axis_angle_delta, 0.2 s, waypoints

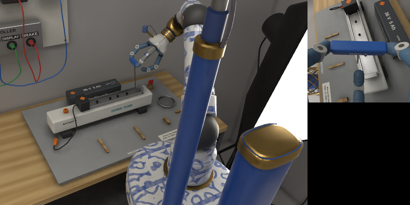R 542 -75 1059, -3 74 -68, 67 -49 -56, 68, tips 0 -52 146, 43 27 146, -20 12 142. Base. Camera -475 548 1797, 65 -46 -61, -50 -86 11

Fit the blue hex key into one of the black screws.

position: 0.9 1.1 0.6; rotation: 0.05 -0.73 0.68 11.4; gripper: 5.3; thumb: -0.1 1.7 -0.2; index: -1.4 -2.2 -0.4; middle: 0.1 0.0 0.0
base: 0.0 0.0 0.0
